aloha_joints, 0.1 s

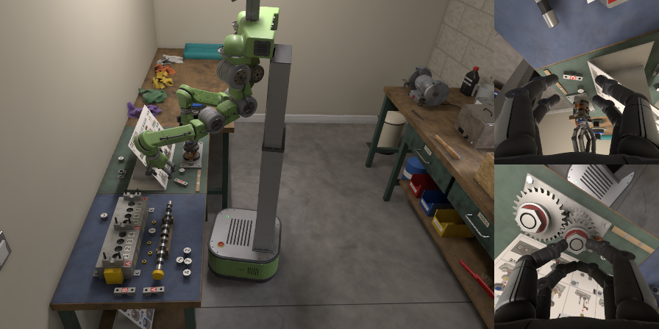R joints -41 -20 48 85 118 151 29, 346 32 960, 0 0 -100, -63 77 0, 23, tips 19 -19 146, 18 20 146, -18 5 141, -18 -4 141. L joints 42 -19 83 31 133 152 -113, 373 373 972, -9 -41 -91, 98 -21 0, 55, tips 19 36 146, 18 -36 146, -18 -35 146, -18 35 147. Torso joints 825. Base. Camera -121 1704 2023, 7 -81 -58, -99 -11 5
[0.728, -0.336, 1.452, 0.540, 2.313, 2.655, -1.978, 0.44, 0.019, 0.036, 0.146, 0.018, -0.036, 0.146, -0.018, -0.035, 0.146, -0.018, 0.035, 0.147, -0.714, -0.341, 0.836, 1.490, 2.054, 2.629, 0.513, 0.18, 0.019, -0.019, 0.146, 0.018, 0.020, 0.146, -0.018, 0.005, 0.141, -0.018, -0.004, 0.141, 0.825, 0.000, 0.000, 0.000]

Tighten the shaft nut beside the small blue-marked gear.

[0.728, -0.335, 1.445, 0.542, 2.316, 2.652, -1.976, 0.44, 0.019, 0.035, 0.146, 0.018, -0.035, 0.146, -0.018, -0.035, 0.146, -0.018, 0.034, 0.147, -0.693, -0.305, 0.759, 1.550, 2.010, 2.680, 0.909, 0.06, 0.018, 0.015, 0.127, 0.018, -0.024, 0.118, -0.018, -0.022, 0.121, -0.018, 0.023, 0.122, 0.827, 0.000, 0.000, 0.000]
